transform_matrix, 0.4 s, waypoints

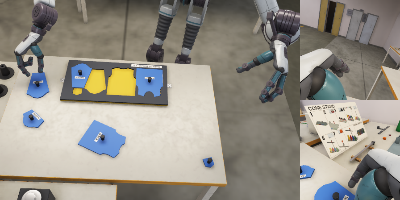R 788 -426 63, 35 37 -86, 72 -69 0, 18, tips 21 31 153, 23 85 155, 8 54 93. L 649 457 316, 57 -48 -66, -71 -70 -10, 119, tips 21 13 152, 30 -130 154, 6 -130 154. Camera 1408 330 1089, -56 -18 -81, -39 92 7
right matrix: 0.594 0.725 0.350 0.788 0.623 -0.689 0.370 -0.426 0.509 -0.002 -0.861 0.063; gripper: 0.018; thumb: 0.021 0.031 0.153; index: 0.023 0.085 0.155; middle: 0.008 0.054 0.093
left matrix: 0.420 -0.706 0.570 0.649 -0.524 -0.702 -0.482 0.457 0.741 -0.096 -0.665 0.316; gripper: 0.119; thumb: 0.021 0.013 0.152; index: 0.030 -0.130 0.154; middle: 0.006 -0.130 0.154

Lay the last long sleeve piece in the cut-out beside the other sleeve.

right matrix: 0.592 0.726 0.349 0.810 0.626 -0.687 0.368 -0.406 0.507 0.001 -0.862 0.037; gripper: 0.016; thumb: 0.021 0.034 0.153; index: 0.023 0.082 0.154; middle: 0.009 0.054 0.092
left matrix: 0.421 -0.706 0.570 0.649 -0.524 -0.702 -0.483 0.456 0.741 -0.096 -0.665 0.316
